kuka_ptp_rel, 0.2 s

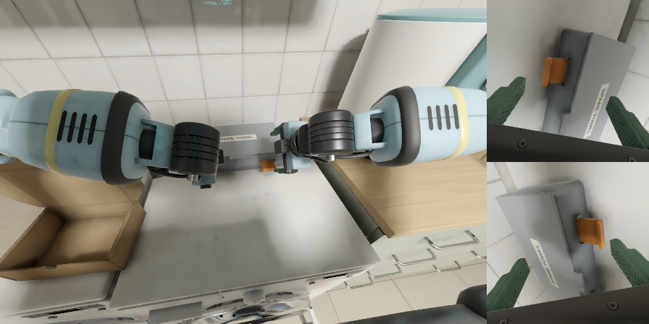R joints 140 45 -111 121 -125 59 -5, 572 -153 118, 68 18 -72, -73 -1 -69, 101. L joints 138 20 -106 114 -120 83 11, 548 54 118, 67 7 -74, 74 1 67, 101. Torso joints 370. Base. Head -7 43. Camera 209 -10 427, 73 -9 -68, -12 -99 0

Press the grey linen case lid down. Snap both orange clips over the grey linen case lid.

R: PTP_REL {A1 -1.17, A2 -2.16, A3 -1.72, A4 -4.42, A5 3.34, A6 -2.36, A7 -1.98}
R: GRIP(104.7)
L: PTP_REL {A1 -2.47, A2 0.10, A3 -0.62, A4 -6.04, A5 1.82, A6 -3.88, A7 -5.91}
L: GRIP(104.2)
